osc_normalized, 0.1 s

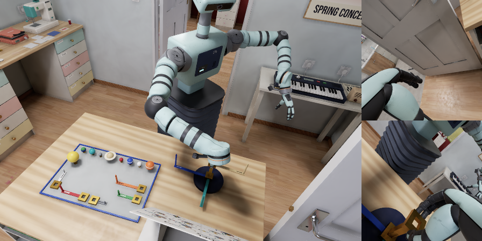R 464 -335 139, 0 0 -100, -49 87 0, 29, tips 13 18 104, 20 60 105, 6 60 105. L 473 263 113, 0 0 -100, -96 29 0, 81, tips 13 10 103, 20 -89 104, 5 -90 105. Base. Camera 770 -858 888, -52 53 -67, 66 75 7

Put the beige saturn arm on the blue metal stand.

[0.002, 0.000, -0.024, 0.000, 0.000, 0.000, 0.65, 0.000, 0.000, 0.000, 0.000, 0.000, 0.000, 0.000, 0.000, 0.000, 0.000, 0.000, 0.000, 0.000, 0.000, 0.000, -1.00, 0.000, 0.000, 0.000, 0.000, 0.000, 0.000, 0.000, 0.000, 0.000, 0.000, 0.000, 0.000]
